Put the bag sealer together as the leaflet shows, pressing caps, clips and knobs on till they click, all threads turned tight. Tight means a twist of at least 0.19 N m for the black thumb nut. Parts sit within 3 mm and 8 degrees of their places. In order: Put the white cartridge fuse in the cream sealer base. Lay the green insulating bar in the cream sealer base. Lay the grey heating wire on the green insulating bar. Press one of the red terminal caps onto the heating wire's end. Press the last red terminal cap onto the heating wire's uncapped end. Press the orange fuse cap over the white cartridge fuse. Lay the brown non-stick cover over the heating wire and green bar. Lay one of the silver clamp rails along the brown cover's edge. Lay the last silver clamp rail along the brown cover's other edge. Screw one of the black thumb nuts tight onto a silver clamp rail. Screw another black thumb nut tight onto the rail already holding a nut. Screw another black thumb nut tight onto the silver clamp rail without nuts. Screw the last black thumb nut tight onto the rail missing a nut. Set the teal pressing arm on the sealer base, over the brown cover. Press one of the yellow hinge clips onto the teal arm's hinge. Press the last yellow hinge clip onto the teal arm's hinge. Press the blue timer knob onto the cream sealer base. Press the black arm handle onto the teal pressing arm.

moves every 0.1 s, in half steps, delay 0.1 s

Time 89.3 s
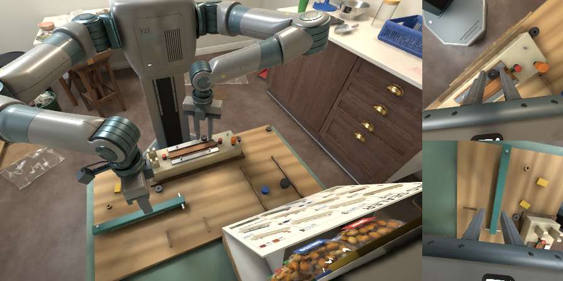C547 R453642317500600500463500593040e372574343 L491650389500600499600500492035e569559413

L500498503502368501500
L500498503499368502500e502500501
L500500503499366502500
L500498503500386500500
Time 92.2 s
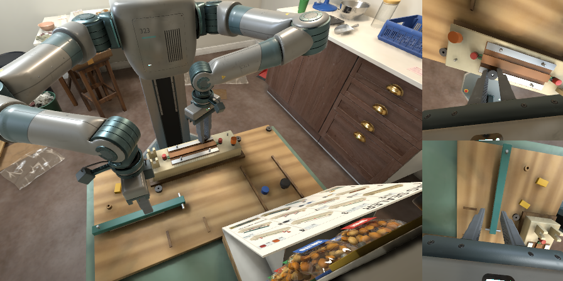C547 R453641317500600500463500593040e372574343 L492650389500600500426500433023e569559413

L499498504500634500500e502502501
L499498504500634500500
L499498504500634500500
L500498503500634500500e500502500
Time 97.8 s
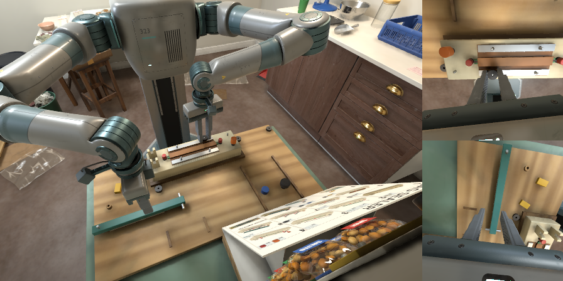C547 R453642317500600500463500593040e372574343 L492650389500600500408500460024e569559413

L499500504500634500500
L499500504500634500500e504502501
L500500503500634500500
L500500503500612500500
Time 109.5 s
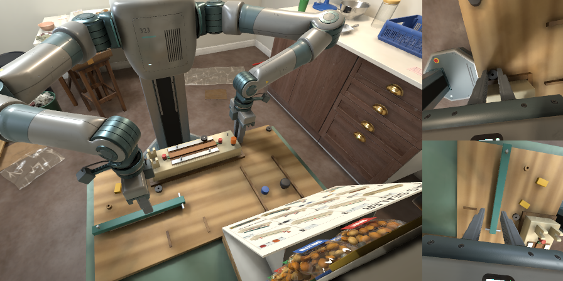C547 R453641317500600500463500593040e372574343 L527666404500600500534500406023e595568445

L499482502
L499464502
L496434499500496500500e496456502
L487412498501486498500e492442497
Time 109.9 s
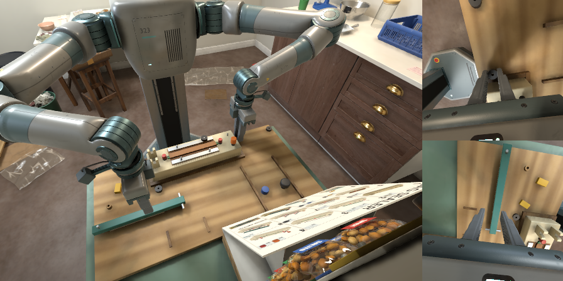C547 R453642317500600500463500593040e372574343 L527662403499600499535500406023e595567445

R499498502 L459406486501458498500e476440468
L430418475500426500500e455448439
L408436464502402501500e440456416
L397454462502392501500e425460405
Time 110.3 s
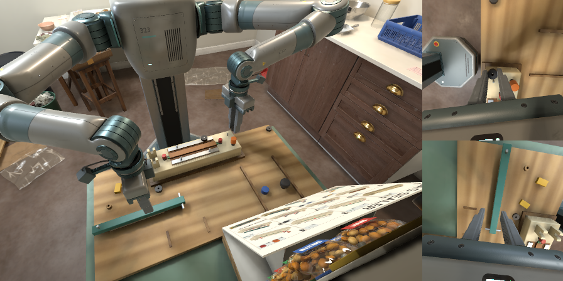C547 R454641317500600500463500593040e372574343 L519647400500600499561499421023e592556441

L393466461502388501500
L393474461500386500500
L393478461499384502500
L392482458499382502500
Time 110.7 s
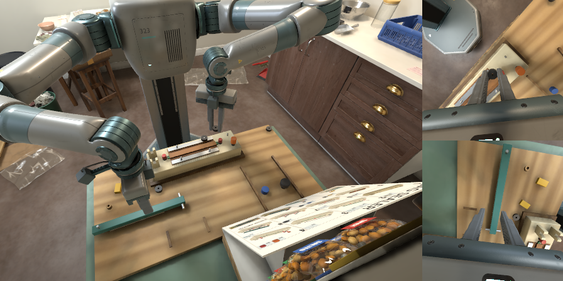C547 R453642317500600500463500593040e372574343 L500641393501600500598499479023e577550424

L391486460499380502500e404480425
L390490459499380502500e396478429
L393492461499384502500
L400494461499390502500
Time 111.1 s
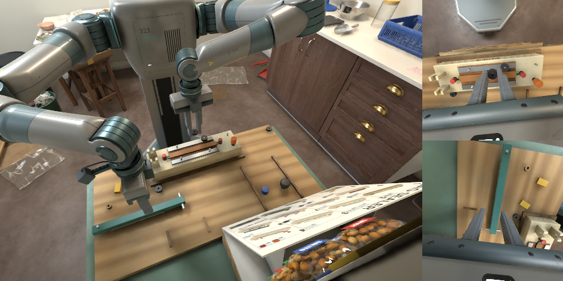C547 R453641317500600500463500593040e372574343 L480639385500600500587499550023e560545410

L420498471499412502500
L443506480499436502500
L470518491499464502500
L488530496
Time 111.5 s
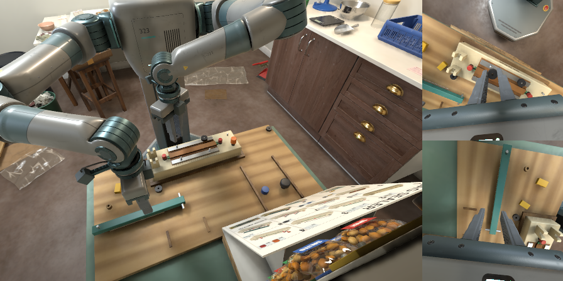C547 R453642317500600500463500593040e372574343 L467639379500600500551500586023e545543401

L497530500
L502524501
L502516504498500499500
L502512504
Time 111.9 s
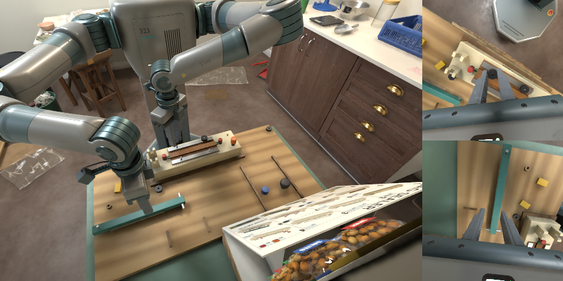C547 R453642317500600500463500593040e372574343 L466644379500600500547500588023e543547399

L500508503
hold
hold
hold
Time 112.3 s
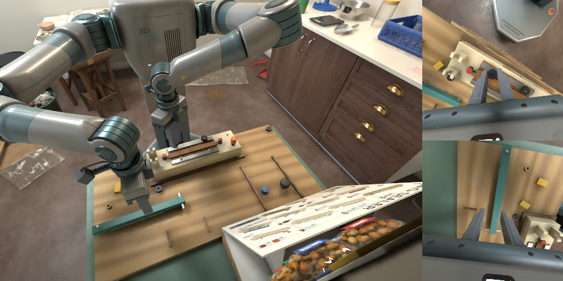C547 R453642317500600500463500593040e372574343 L466646379500600500547500588023e542548399

hold
hold
hold
L502498504
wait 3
L503500502
L503502502
L503506502
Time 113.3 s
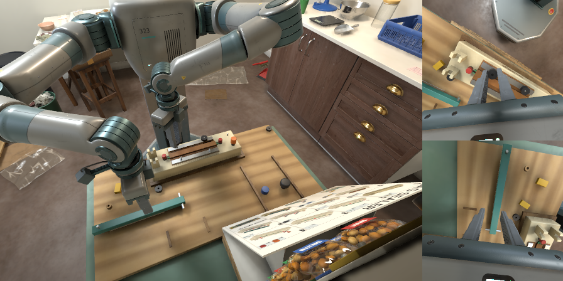C547 R453642317500600500463500593040e372574343 L466646379500600500547500588023e542548399

L500510503
L500514503e500508497
L500516503500506500500e498510496
L500510503500546500500e504512498
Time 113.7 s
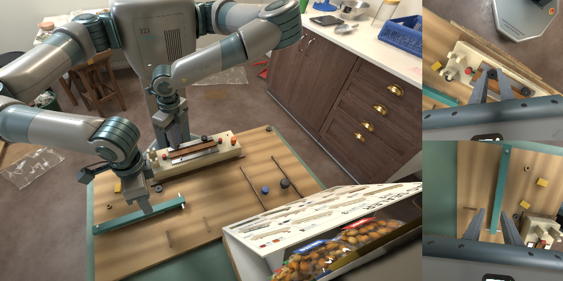C547 R453642317500600500463500593040e372574343 L466648379500600500547500588023e542549399

L500504503500590500500e508518499
L500500503500620500500
L500498503500630500500e510516500
L500498503500632500500
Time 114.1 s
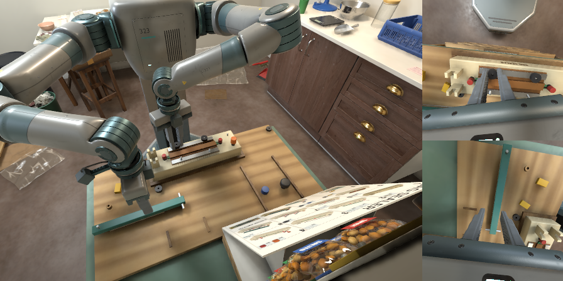C547 R453642317500600500463500593040e372574343 L466649379500600500586500551023e543551398

L500498503500634500500
L502498504500634500500e507516500
L502498504500634500500
L502498504500634500500
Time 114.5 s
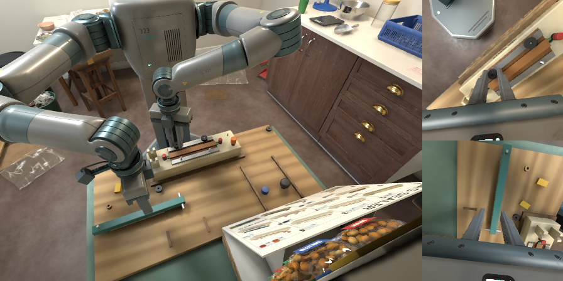C547 R453642317500600500463500593040e372574343 L466649379500600500596500471023e544554398

L502498504500634500500e507512500
L502498504500634500500
L502498504500634500500
L502498504500632500500e503512500
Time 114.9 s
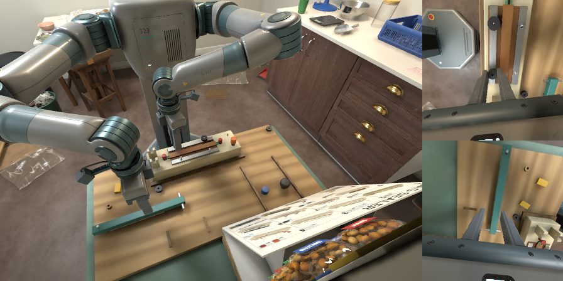C547 R453641317500600500463500593040e372574343 L466649379500600500543500410023e545556398

L503498502500632500500
L503498502498634499500
L503498502498634499500e503510500
L503498502498634499500
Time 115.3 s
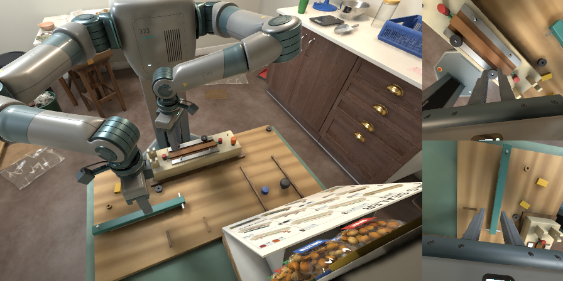C547 R453642317500600500463500593040e372574343 L466649379500600500462500407023e545558398

L502498501500634500500
L502498501500634500500e503508500
L502498501500634500500
L502498501497634500500
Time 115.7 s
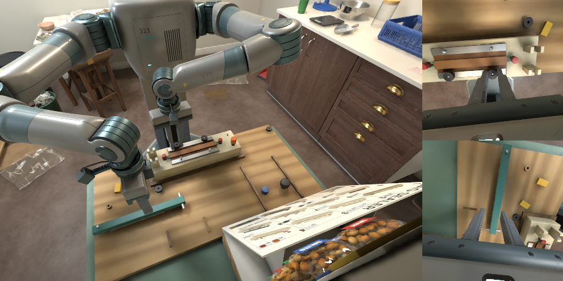C547 R453641317500600500463500593040e372574343 L466649379500600500406500465023e546559398

L502498501499634502500e506508502
L502498501500634500500
L502498501500632500500
L502498501499630502500e506508502
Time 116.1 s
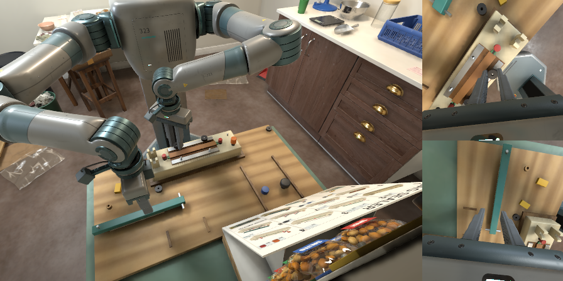C547 R453642317500600500463500593040e372574343 L466649379500600500411500546023e546560398

L502498501499596502500
L500498503500552500500
hold
hold
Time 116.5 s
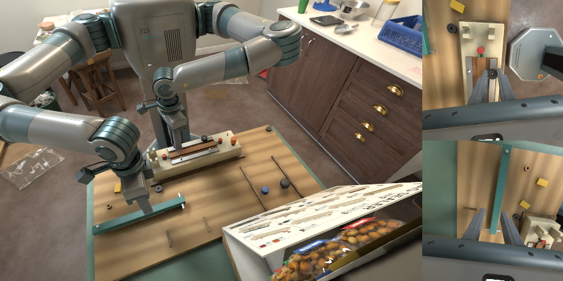C547 R453642317500600500463500593040e372574343 L466649379500600500446500584023e546561398

hold
L500498503500454500512
L500498503500408500500
L500498503500376500500e500498500
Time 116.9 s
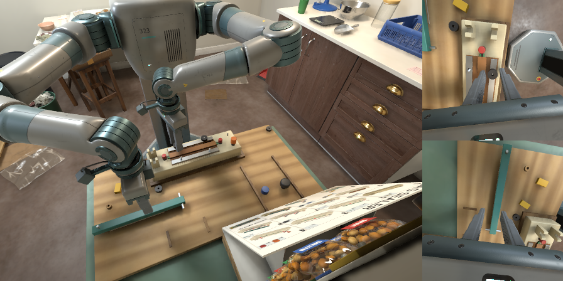C547 R453642317500600500463500593040e372574343 L466649379500600500435500576035e546561398

L500500503500368500500
L502498501500366500500
L502498501500366500500e502496501
L500498503500366500500
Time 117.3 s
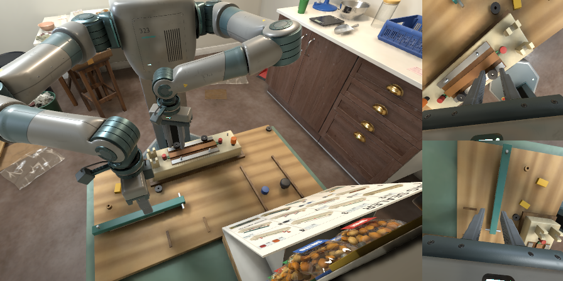C547 R453642317500600500463500593040e372574343 L466649379500600500400500505035e546560398

L500498503500366500500
L500498503500368500500e497492500
L500498503500368500500
L500498503500366500500
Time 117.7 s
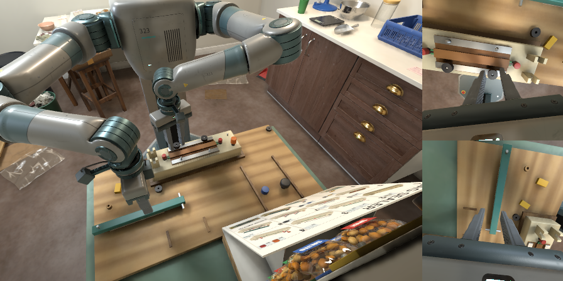C547 R453642317500600500463500593040e372574343 L466649379500600500429500430035e546559398

L502500504500366500500
L502500504500366500500e496494499
L500498503500366500500
L500498503500366500500
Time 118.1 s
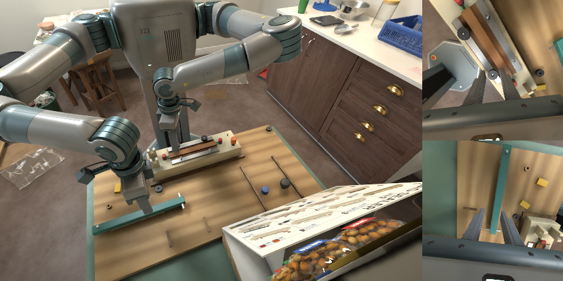C547 R453641317500600500463500593040e372574343 L466650379500600500504500400035e545558398

L500498503500366500500e497490500
L502498501500368500500
L502498501500368500500
L500498503500366500500e496492499
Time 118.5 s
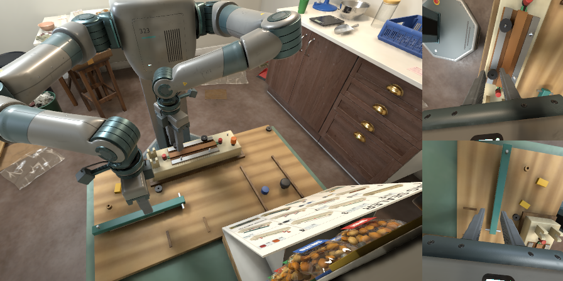C547 R453642317500600500463500593040e372574343 L466649379500600500577500436035e544555398

L500498503500366500500
L500498503500366500500e497488500
L500498503499366502500
L500498503499366502500
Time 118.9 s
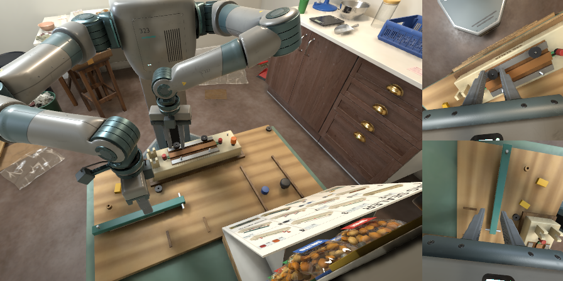C547 R453642317500600500463500593040e372574343 L466649379500600500599500513035e543553398

L502498504499368502500e499490502
L503498502502370501500
L502498501502404501500
L500498503500450500465
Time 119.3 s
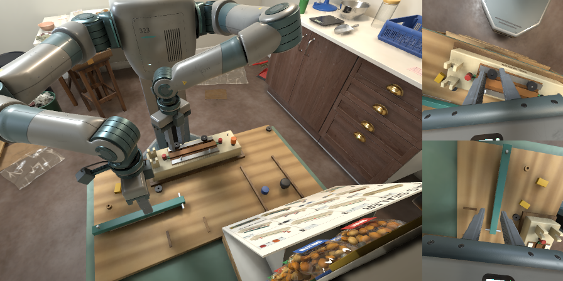C547 R453641317500600500463500593040e372574343 L466649379500600500559500581035e543551398

L500498503500520500500e500502500
L500498503500580500500
L500498503500618500500
L500498503500630500500e510516500
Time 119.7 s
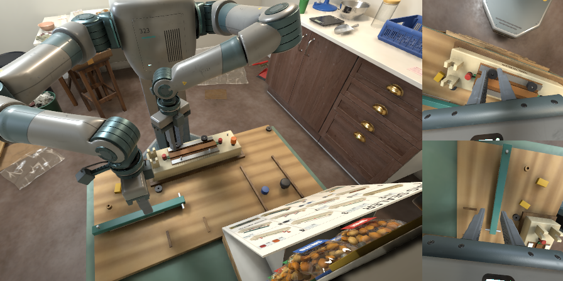C547 R453642317500600500463500593040e372574343 L466649379500600500571500570024e543551398

L500498503500632500500
L500498503500634500500e507510500
L502498504500634500500
L502498504500634500500
